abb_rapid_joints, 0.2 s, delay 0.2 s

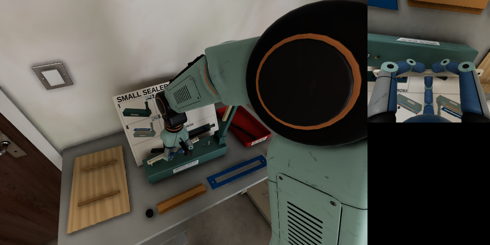R joints -15 13 114 -4 44 -56, 414 107 104, 4 0 -100, 29 96 1, 17, tips 0 -17 131, 13 7 131, -16 9 132. Torso joints 281. Base. Camera 50 186 635, 67 -21 -71, -30 -96 0
MoveAbsJ [-14.8,12.8,113.6,-3.6,44.1,-55.9], vmax, fine, tool0;
g_MoveTo 17.0;
Set_thumb [0.0,-16.6,131.3];
Set_index [13.4,6.7,131.4];
Set_middle [-15.7,8.6,132.1];
Set_torso [281.5];
Set_base [0.0,0.0,0.0];

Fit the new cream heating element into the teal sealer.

MoveAbsJ [-11.1,14.9,115.0,-3.8,40.4,-52.3], vmax, fine, tool0;
g_MoveTo 1.9;
Set_thumb [0.0,-14.9,130.4];
Set_index [10.3,5.8,129.4];
Set_middle [-11.1,6.2,129.8];
Set_base [0.0,-0.1,0.0];
